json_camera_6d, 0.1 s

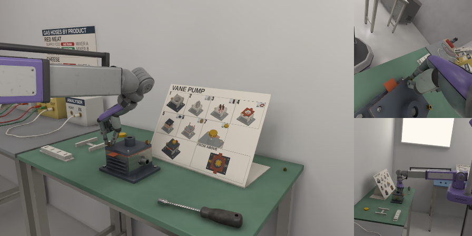R -221 78 935, 1 97 24, -97 -5 25, 0, tips 16 42 122, 16 62 122, 7 33 71, -8 29 64, -17 31 56. Base. Camera 1235, -1 -97 -25
{"arm": {"position": [-0.221, 0.078, 0.935], "rotation": [-0.251, 0.237, -0.938, -0.968, -0.047, 0.247], "gripper": 0.000, "thumb": [0.016, 0.042, 0.122], "index": [0.016, 0.062, 0.122], "middle": [0.007, 0.033, 0.071], "ring": [-0.008, 0.029, 0.064], "little": [-0.017, 0.031, 0.056]}, "base": [0.000, 0.000, 0.000]}

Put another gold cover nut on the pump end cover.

{"arm": {"position": [-0.223, 0.079, 0.932], "rotation": [-0.726, 0.175, -0.665, -0.688, -0.177, 0.704], "gripper": 0.000, "thumb": [0.018, 0.055, 0.117], "index": [0.017, 0.056, 0.121], "middle": [0.007, 0.033, 0.069], "ring": [-0.008, 0.029, 0.062], "little": [-0.017, 0.031, 0.057]}, "base": [0.000, 0.000, 0.000]}
